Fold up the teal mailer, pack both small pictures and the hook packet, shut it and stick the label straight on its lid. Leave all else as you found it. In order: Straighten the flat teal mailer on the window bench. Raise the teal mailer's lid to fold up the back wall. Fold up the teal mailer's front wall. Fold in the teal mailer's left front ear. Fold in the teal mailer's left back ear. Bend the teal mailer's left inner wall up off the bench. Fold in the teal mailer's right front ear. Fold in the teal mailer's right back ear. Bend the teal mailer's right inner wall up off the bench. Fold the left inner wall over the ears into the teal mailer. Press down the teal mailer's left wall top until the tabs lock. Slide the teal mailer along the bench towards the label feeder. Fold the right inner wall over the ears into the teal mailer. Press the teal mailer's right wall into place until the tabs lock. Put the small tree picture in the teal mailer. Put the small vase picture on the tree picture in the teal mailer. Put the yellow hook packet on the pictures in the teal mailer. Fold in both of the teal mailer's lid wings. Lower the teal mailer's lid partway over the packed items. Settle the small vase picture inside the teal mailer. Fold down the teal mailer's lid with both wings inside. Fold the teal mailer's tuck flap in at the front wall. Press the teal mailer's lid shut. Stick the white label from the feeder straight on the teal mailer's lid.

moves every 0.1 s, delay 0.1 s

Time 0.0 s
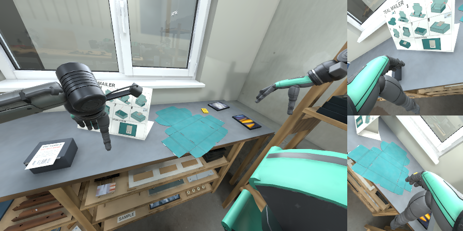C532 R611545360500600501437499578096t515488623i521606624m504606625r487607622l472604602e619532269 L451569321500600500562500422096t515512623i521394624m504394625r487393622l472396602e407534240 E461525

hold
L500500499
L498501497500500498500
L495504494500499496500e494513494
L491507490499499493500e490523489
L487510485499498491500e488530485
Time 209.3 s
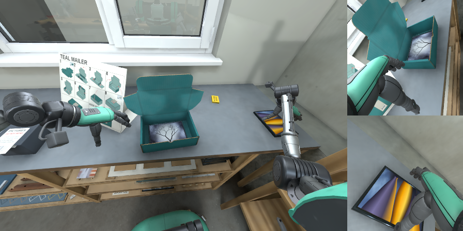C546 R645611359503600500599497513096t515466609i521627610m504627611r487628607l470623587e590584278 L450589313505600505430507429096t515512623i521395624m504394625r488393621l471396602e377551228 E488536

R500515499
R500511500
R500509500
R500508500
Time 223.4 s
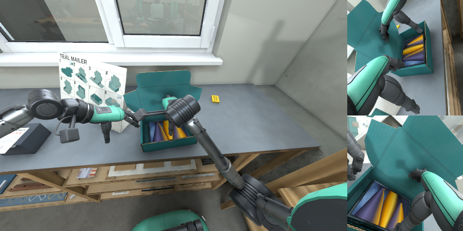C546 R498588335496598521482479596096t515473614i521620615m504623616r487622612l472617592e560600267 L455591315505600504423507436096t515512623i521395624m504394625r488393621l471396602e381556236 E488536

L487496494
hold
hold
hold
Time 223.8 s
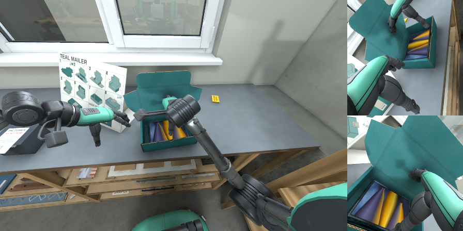C546 R498588335496598521482479596096t515473614i521620615m504622616r487622612l472617592e560600267 L450589312505600505430507429096t515512623i521395624m504394625r488393621l471396602e377551228 E488536

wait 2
Rt500503503i500496503m500498502r500499501
Rt502508506i500491507m500493505r500496504l500498502
Rt501512507i500487508m500489507r500495505l500494505
Rt501512506i500492505m500488507r500490507l500491508
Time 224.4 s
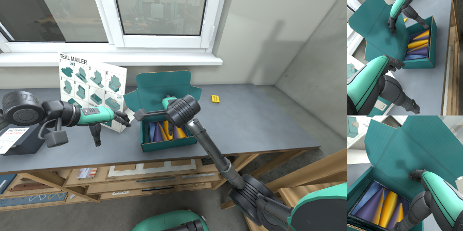C546 R498588335496598521482479596096t515476617i521617618m504619618r487621613l472617592e560600267 L450589312505600505430506429096t515512623i521395624m504394625r488393621l471396602e377551229 E488536

Rt501508504i500493503m500491505l499493505
Rt499504502r500491504
Rl500497503
Rl501496503
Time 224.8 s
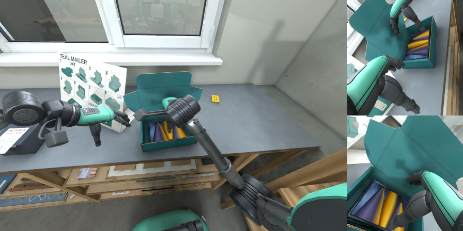C546 R498588335496598521482479596096t517487623i521607624m504607625r487610620l471608599e560600267 L450589312505600505430506429096t515512623i521395624m504394625r488393621l471396602e377551229 E488536

R512502500497499500500t499505501i500495501m500495500r500493501l501494504
R534508500491499498500
R553511501488500498500t500505501i500496501m500501500l500497502
R559511502487500498500t500501500m500498500
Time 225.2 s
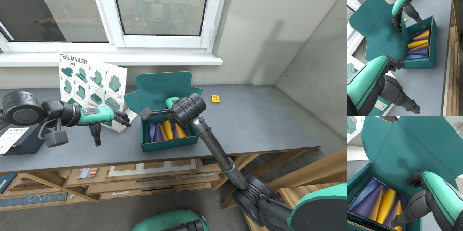C546 R504589335497599516481484597096t515491624i521602625m504603625r487602622l472602603e564600266 L450589312505600505430507429096t515512623i521395624m504394625r488393621l471396602e378551229 E488536

R559509504490501498500m500498500
R558506506493503498500
R558504510496505499500
R558502513498506499500
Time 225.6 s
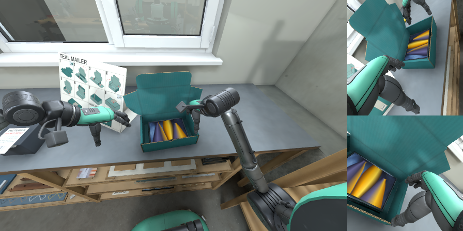C546 R528593336499600502483498599094t515493624i521601625m504601625r487601622l472601604e574600262 L450589312505600505430507429096t515512623i521395624m504394625r488393621l471396602e377551229 E488536

R557501518500507499500
R555500524500508500500
R548501532500508500500
R539501541501507499500
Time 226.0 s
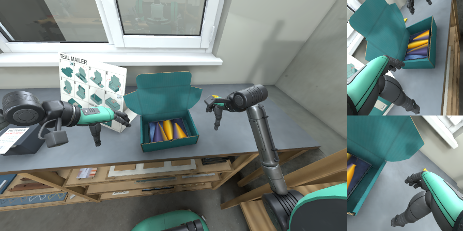C546 R551593343500600500492500600093t515493624i521601625m504601625r487601622l472601604e582598259 L450589312505600505430507429096t515512623i521395624m504394625r488393621l471396602e377551229 E488536

R529502549501506499500
R520502555501505499500
R514503558501505499500
R512503559502505499500
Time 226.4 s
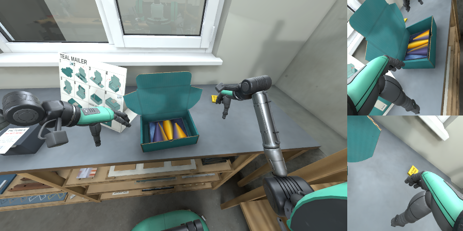C546 R564594362500600500501500600093t515493624i521601625m504601625r487601622l472601604e583593270 L450589312505600505430506429096t515512623i521395624m504394625r488393621l471396602e377551229 E488536

R511503559502505499500
R511503558502505499500
R511504558502505499500
R511505558502504499500
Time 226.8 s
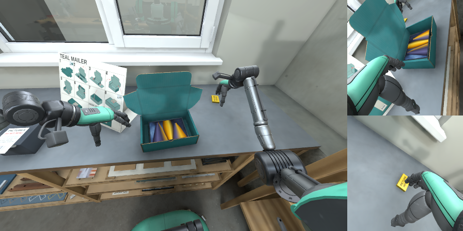C546 R570595386500600500508500600093t515493624i521601625m504601625r487601622l472601604e579584285 L450589312505600505430506429096t515512623i521395624m504394625r488393621l471396602e377551229 E488536

R509515550502504499500
R506531536
R502535520502502499500
R500520509
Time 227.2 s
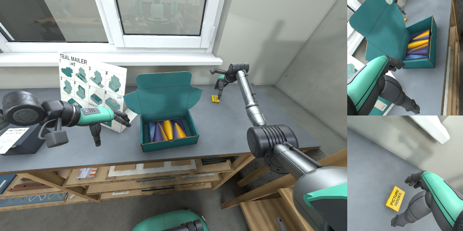C546 R574602405500600501513499599093t515493624i521601625m504601625r487601622l472601604e572571298 L450589312505600505430506429096t515512623i521395624m504394625r488393621l471396602e377551228 E488536

hold
hold
hold
R502510500500502500500t500504501i500499500r500498500l500498501
